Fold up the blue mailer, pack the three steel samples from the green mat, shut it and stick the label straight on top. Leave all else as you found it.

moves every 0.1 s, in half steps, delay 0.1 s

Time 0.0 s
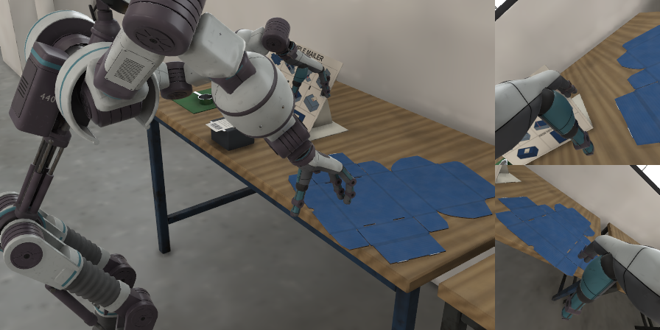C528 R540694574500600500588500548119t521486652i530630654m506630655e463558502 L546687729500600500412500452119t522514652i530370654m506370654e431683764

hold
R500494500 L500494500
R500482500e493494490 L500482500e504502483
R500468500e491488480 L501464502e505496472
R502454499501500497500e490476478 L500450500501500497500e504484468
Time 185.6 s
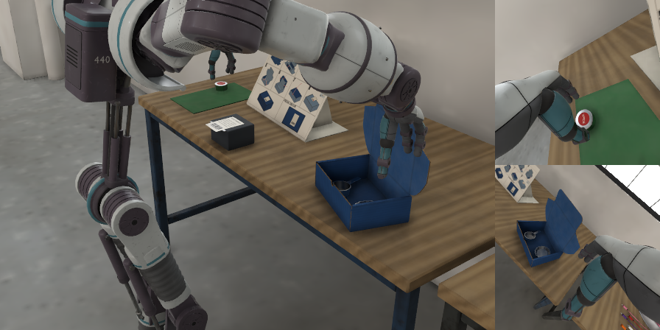C528 R580655555500600500562500578119t521486651i530630653m506631655e490549467 L467713869500600500430500429081t521493654i530391655m506392655e373620775

hold
hold
hold
hold
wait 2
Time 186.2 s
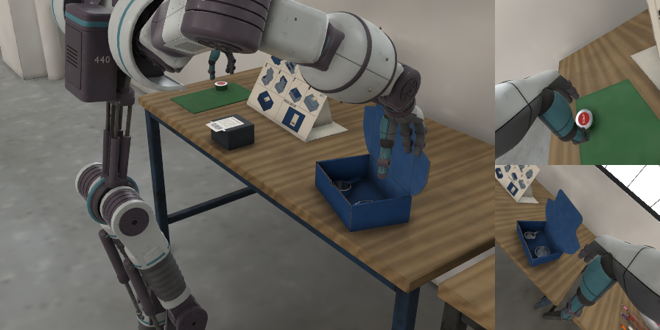C528 R580655555500600500562500578119t521486651i530630653m506631655e490549467 L467713869500600500430500429081t521493654i530391655m506392655e373620775

hold
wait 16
L498518501t500499500i500499500m500501500e507502501
L496538500t500498500i500502500m500502500e513510499
L497546499t500497500i500501500m500501500
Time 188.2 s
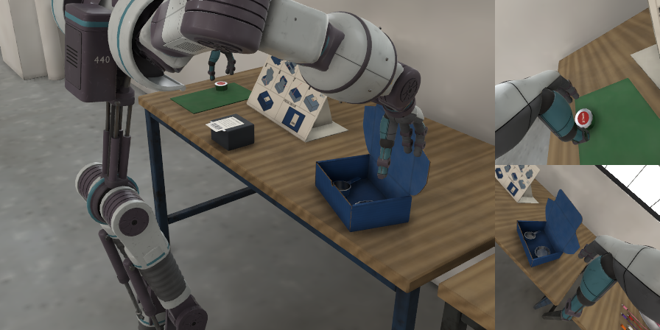C528 R580655555500600500562500578119t521486651i530630653m506631655e490549467 L466716869500600500430500429080t521492654i530391655m506392655e374620775

L498542501t500500499i500499500m500501500
L498538501t500501500
L500532500t500496500i500503500m500502500
L500518500t500499500i500499499m500500499
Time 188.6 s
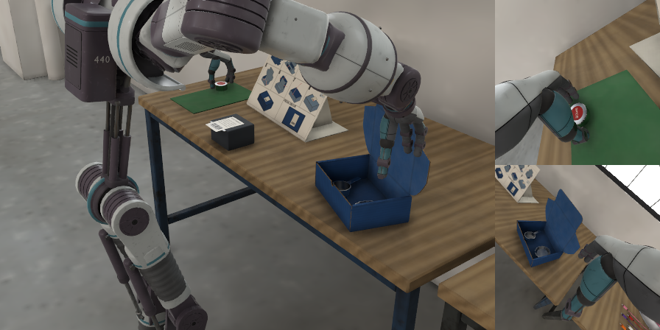C528 R580655555500600500562500578119t521486651i530630653m506631655e490549467 L466725869500600500430500429079t521491653i530391655m506393655e377624774

Li500502500m500499500
Lt500502500m500499500
Lt500498500i500502500m500502500
Lt500495500i500504500m500505500
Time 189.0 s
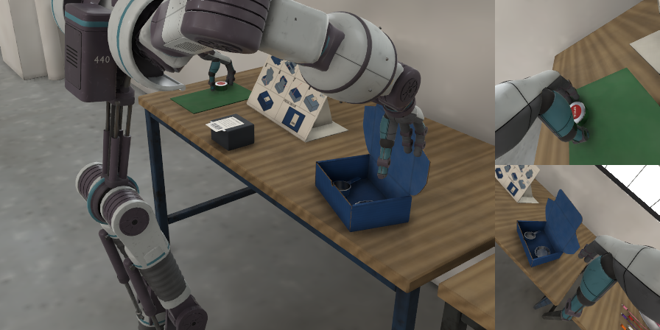C528 R580655555500600500562500578119t521486651i530630653m506631655e490549467 L466726869500600500430500429077t521490653i530393655m506393654e378625774

Lm500505500
Lt500495500i500505500m500505500
Lt500496500i500504500m500505500
Lt500496500i500505500m500505500
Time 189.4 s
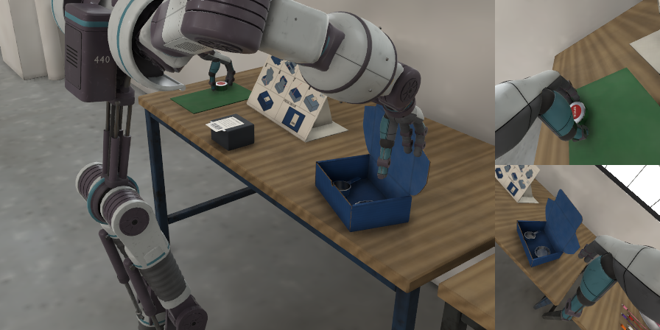C528 R580655555500600500562500578119t521486651i530630653m506631655e490549467 L466726869500600500430500429065t521485653i530398655m506399654e378625774

Lt500496500i500505500m500505500
Li500505500m500505500
Lt500496500i500505500m500505500
Lt500496500i500506500m500505500
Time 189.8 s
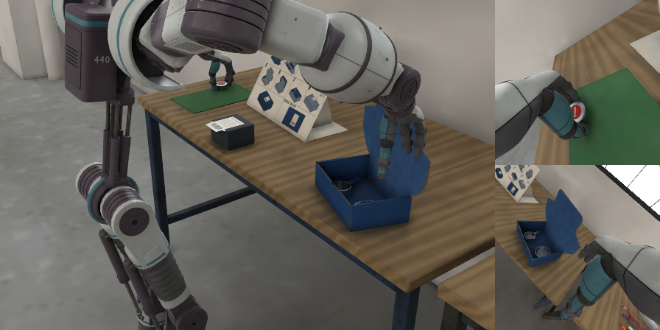C528 R580655555500600500562500578119t521486651i530630653m506631655e490549467 L466726869500600500430500429055t522480653i530404655m506406654e378625774

Lt500496500i500506500m500505500
Lt500501500i500506500m500499500
Lt500497499i500502499m500501499
Lt500490499i500504499m500502499
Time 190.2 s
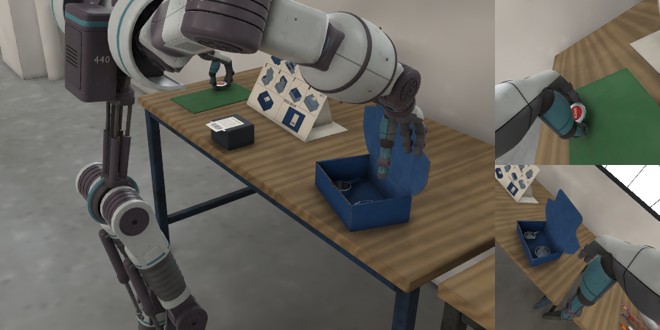C528 R580655555500600500562500578119t521486651i530630653m506631655e490549467 L466726869500600500430500429051t522480653i530410655m506408655e378625774

Lt501484498i500507498m500505499
Li500508498
Lt501485498i500510498m500506499
hold
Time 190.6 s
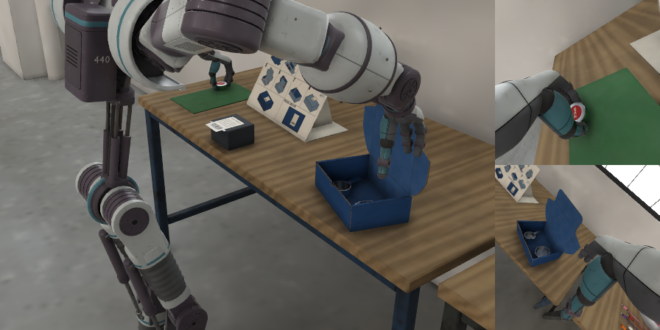C528 R580655555500600500562500578119t521486651i530630653m506631655e490549467 L466726869500600500430500429048t521478653i530410654m506408654e378625774

hold
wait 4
L500496500
L500478500
L498458501
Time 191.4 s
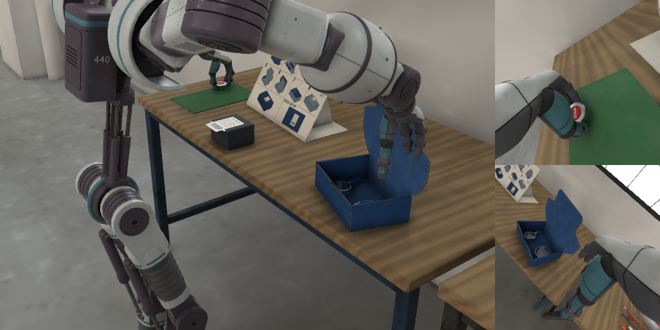C528 R580655555500600500562500578119t521486651i530630653m506631655e490549467 L466726869500600500430500429048t522478653i530410654m506409654e378625774

L498444501
L500448500
L500468500
L500490500
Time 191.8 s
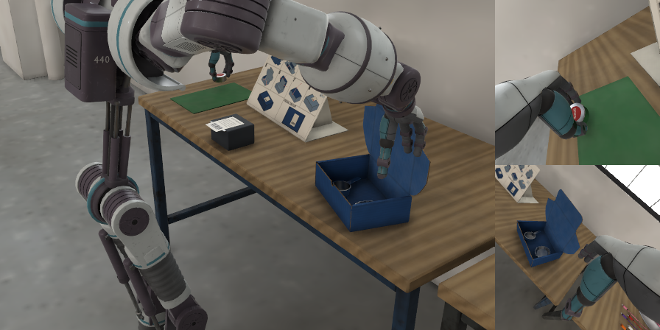C528 R580655555500600500562500578119t521486651i530630653m506631655e490549467 L466715869500600500430500429047t522477653i530411654m505409654e374621775

hold
hold
hold
hold
hold
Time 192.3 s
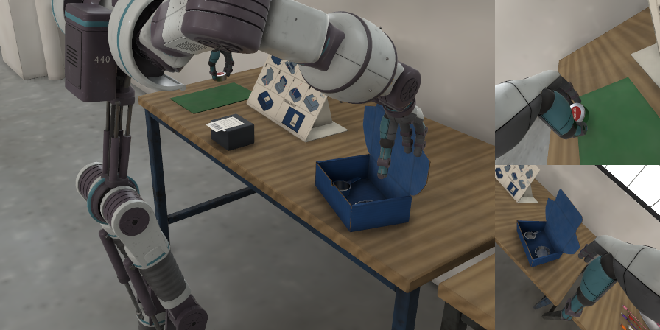C528 R580655555500600500562500578119t521486651i530630653m506631655e490549467 L466715869500600500430500429047t522477653i530411654m505409654e373620775

L498498501
hold
hold
hold
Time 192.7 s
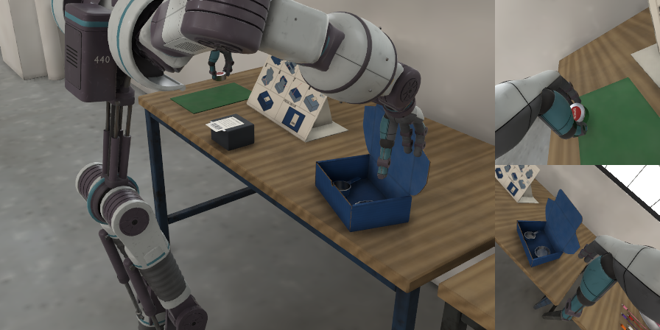C528 R580655555500600500562500578119t521486651i530630653m506631655e490549467 L466715869500600500430500429047t522477653i530411654m505409654e373620775

Li499507499
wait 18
Lm501507498
hold
hold
hold
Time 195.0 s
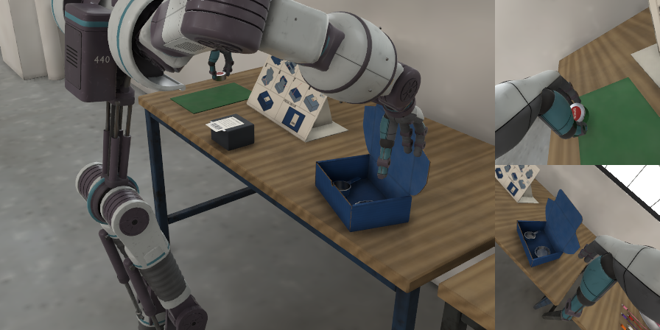C528 R580655555500600500562500578119t521486651i530630653m506631655e490549467 L466715869500600500430500429047t522477653i530410654m506409654e373620775

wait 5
L516470467
L531442436
L537428421e454452500
L538436416
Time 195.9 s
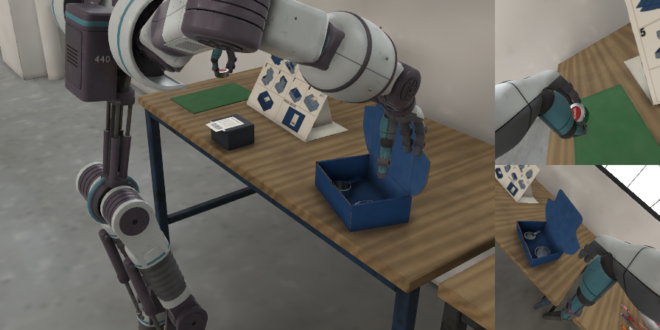C528 R580655555500600500562500578119t521486651i530630653m506631655e490549467 L470707861500600500430500429047t522477653i530411654m506409654e368616775

L542452412500502500500
L544464411
L544480407498502501500
L547486401498502501500
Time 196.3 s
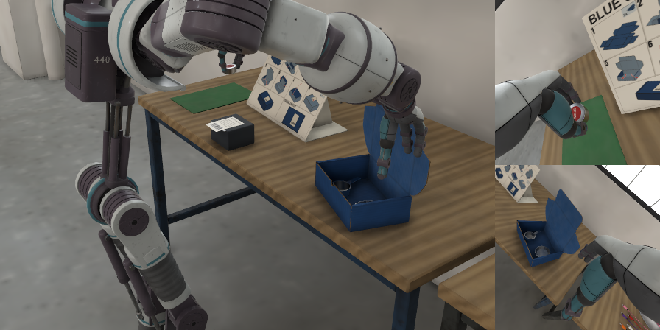C528 R580655555500600500562500578119t521486651i530630653m506631655e490549467 L479698842500600501429501429047t522477653i530411654m506409654e362610774

L549492398498504501500
L549494398e510500502
L549494398t500485497i500507499m501508498
L548494400500502500500
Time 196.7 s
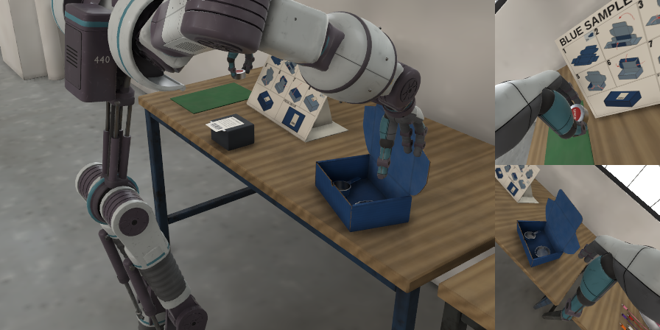C528 R580655555500600500562500578119t521486651i530630653m506631655e490549467 L489696821500600501428500431045t522476653i530412654m506409654e362610774

L547496401498504501500
L548494400
L548492399498504501500
L548496399e535516506
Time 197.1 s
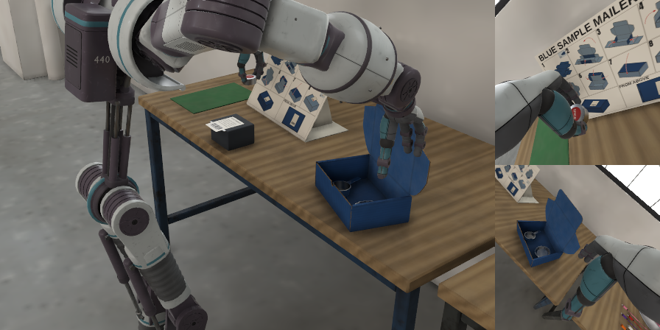C528 R580655555500600500562500578119t521486651i530630653m506631655e490549467 L499695800500600500427500432045t522476653i530412654m506409654e366613775

L548496400500502500500e542516506
L548496400500502500500e547520503
L550492400e551524502
L548498399498504501500e555528502
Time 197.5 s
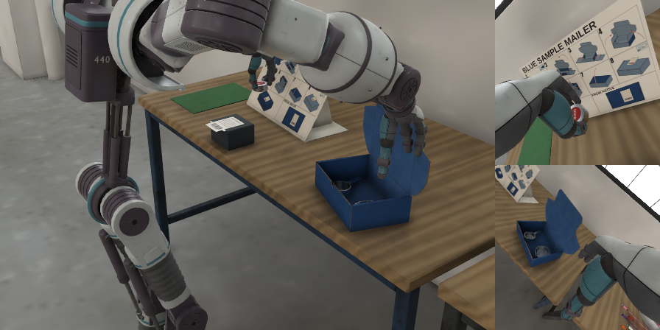C528 R580655555500600500562500578119t521486651i530630653m506631655e490549467 L509693779500600501426500433045t522476653i530412654m506409654e375617776

L548500399e561532500
L548498400500502500500e565532498
L548496400500502500500e569530494
L548500399500504500500e575532491
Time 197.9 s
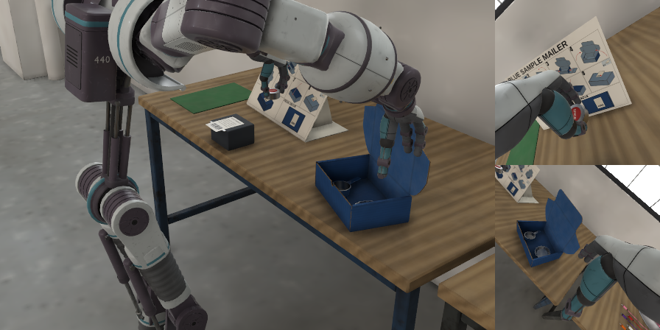C528 R580655555500600500562500578119t521486651i530630653m506631655e490549467 L519693758500600500425500434045t522476653i530412654m506409654e387623776

L548498399e578532488
L548502399e582536484
L550500400500502500500e585534480
L548500399498504501500e588532477
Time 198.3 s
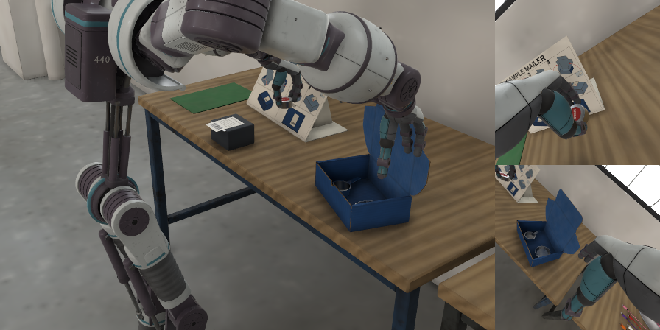C528 R580655555500600500562500578119t521486651i530630653m506631655e490549467 L529693737500600500424500436045t522476653i530412654m506409654e403631773

L548500399e588532473
L548500400500502500500e590530467
L548500400e591528463
L548500399500504500500e591528458
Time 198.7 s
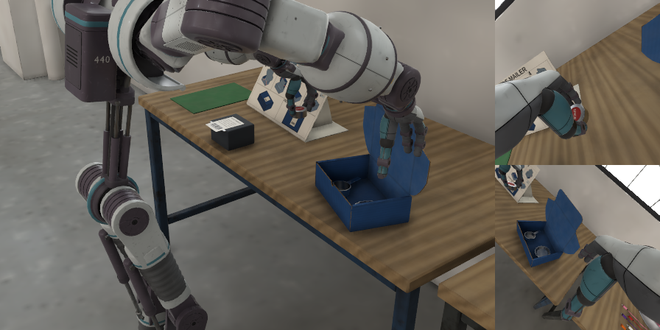C528 R580655555500600500562500578119t521486651i530630653m506631655e490549467 L540693716500600500422500437045t522476653i530412654m506409654e422637768

L547502397e591528454
L548502399e589524448
L548502400500502500500e589522444
L548500400e587520440
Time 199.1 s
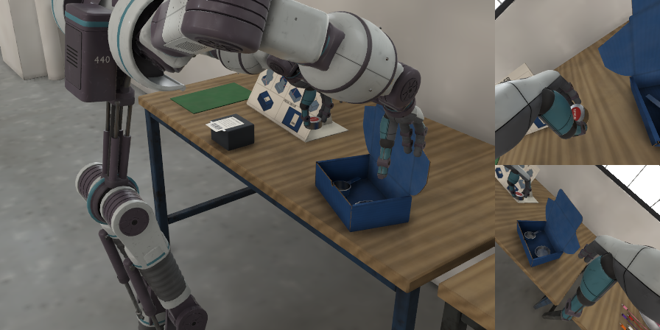C528 R580655555500600500562500578119t521486651i530630653m506631655e490549467 L550693694500600500421500438045t522476653i530412654m506409654e441643758

L548506399500502500500e583520436
L550502400e582516432
L548504400500504500500e578514429
L548508399e575514426
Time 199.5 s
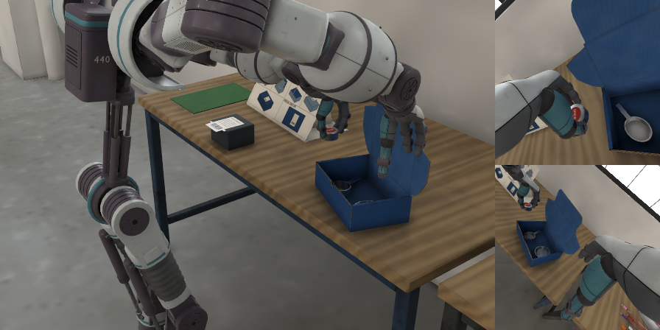C528 R580655555500600500562500578119t521486651i530630653m506631655e490548467 L560694673500600500420500439045t522476653i530412654m506409654e459647745

L548504400e571510423
L548502400e568506420
L546508399499502498500e564508416
L545510402e557508416
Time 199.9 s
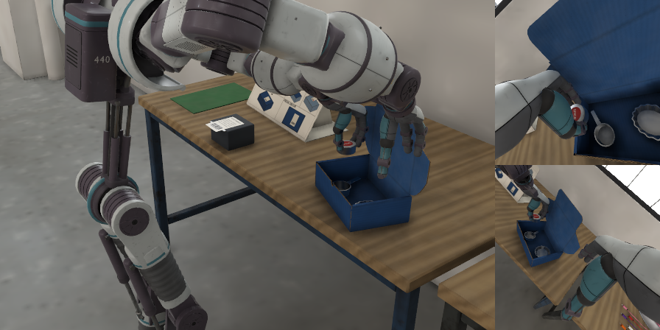C528 R580655555500600500562500578119t521486651i530630653m506631655e490549467 L570695652499600500420499440045t522476653i530412654m506409654e475649728

L535522419e542510427
L525538441
L513558470
L504572489
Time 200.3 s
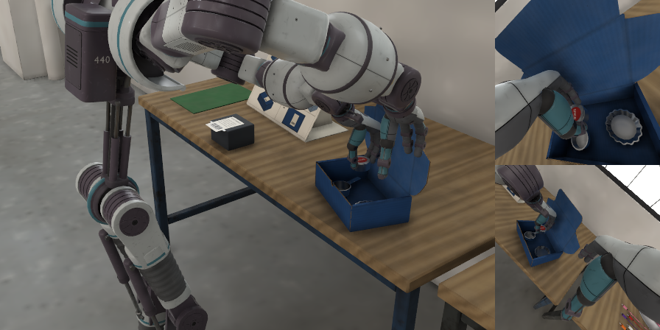C528 R580655555500600500562500578119t521486651i530630653m506631655e490549467 L577701636500600500419500441045t522476653i530412654m506409654e484651713

L499578503e485528491
L499578503e486524493
L501566502
L499556498
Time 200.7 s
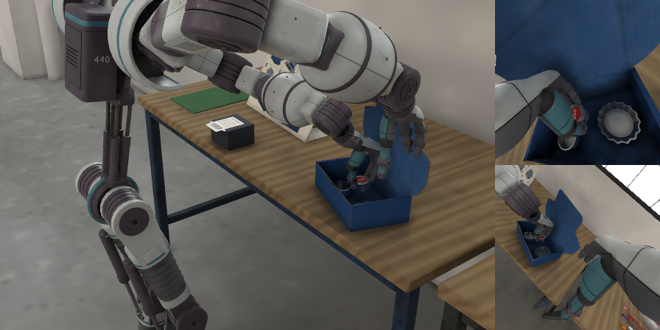C528 R580655555500600500562500578119t521486651i530630653m506631655e490549467 L578717636500600500419500441045t522476653i530412654m506409654e482657710

L498544501
L500534500t501489498i500505499m500507498
L499520503t500496500i500502500m500502500
Lt500501500i500499500m500499500
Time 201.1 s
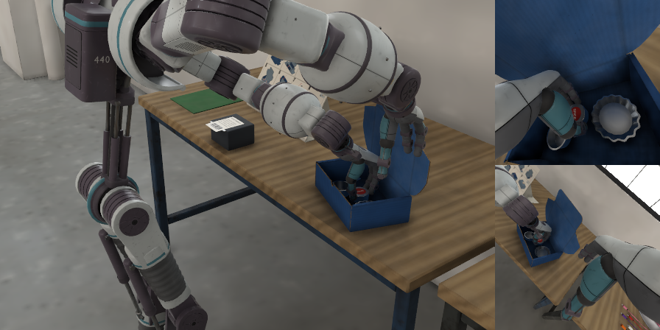C528 R580655555500600500562500578119t521486651i530630653m506631655e490549467 L578725636500600500419500441045t522477653i530412654m506409654e480661708

hold
L500506500i500499500m500499500
Lt500501500i500499500m500499500
Lt500502500i500497500m500497500
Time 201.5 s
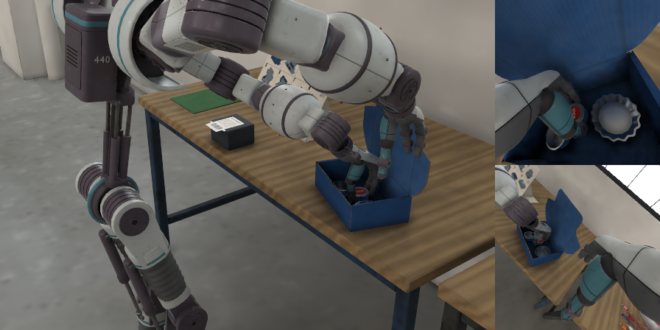C528 R580656555500600500562500578119t521486651i530630653m506631655e490549467 L578726636500600500419500441050t522479653i530410655m506407654e479662708

Lt500506500i500491500m500493500
Lt499508500i500490500m500493500
Lt500504500i500493500m500496500
Lt500501500
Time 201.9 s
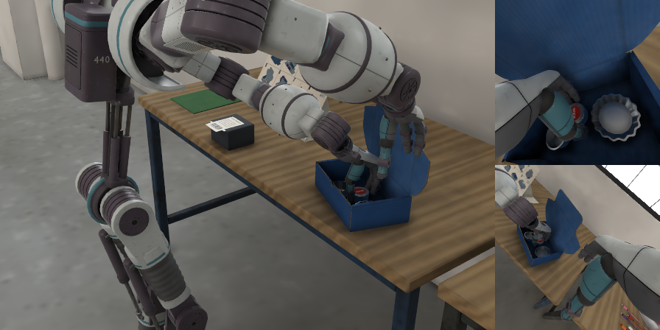C528 R580655555500600500562500578119t521486651i530630653m506631655e490549467 L577726636500600500419500441064t521485653i530401655m506400654e479662708

hold
hold
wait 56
L500462500e510482509
L500424500e518468516
